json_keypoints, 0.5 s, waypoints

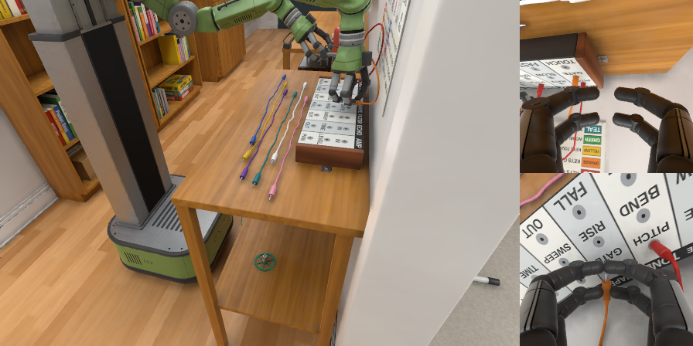R 695 -13 824, 10 -7 -99, 48 88 -1, 0, tips 19 -9 129, 18 4 129, -18 11 130, -18 -12 130. L 604 253 867, 75 -13 -65, 17 99 -1, 16, tips 18 16 131, 18 -16 131, -18 -16 130, -18 16 131. Base. Camera 689 -800 1183, -25 75 -61, 96 28 -4
{"right": {"points": [682.8, -4.7, 943.0, 689.7, -21.3, 823.9, 699.4, -3.8, 823.7], "thumb": [18.5, -9.3, 129.2], "index": [18.4, 4.3, 129.1], "middle": [-18.4, 11.2, 129.9], "ring": [-18.4, -11.6, 130.0]}, "left": {"points": [513.7, 269.4, 944.4, 607.0, 271.2, 866.8, 600.9, 235.5, 867.1], "thumb": [18.4, 16.3, 130.8], "index": [18.4, -15.9, 130.6], "middle": [-18.4, -15.8, 130.3], "ring": [-18.4, 16.1, 130.6]}, "base": [0.0, 0.0, 0.000]}

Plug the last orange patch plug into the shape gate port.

{"right": {"points": [670.8, -6.0, 945.2, 679.2, -22.4, 826.2, 688.7, -4.8, 826.1], "thumb": [18.6, -3.8, 125.8], "index": [18.4, -3.6, 122.8], "middle": [-18.4, 0.0, 123.7], "ring": [-18.4, 0.3, 123.8]}, "left": {"points": [514.4, 269.3, 945.0, 607.8, 271.1, 867.6, 601.6, 235.3, 867.8], "thumb": [18.4, 16.4, 130.8], "index": [18.4, -16.0, 130.5], "middle": [-18.4, -16.5, 130.5], "ring": [-18.4, 16.5, 130.7]}, "base": [-0.1, 0.0, 0.000]}
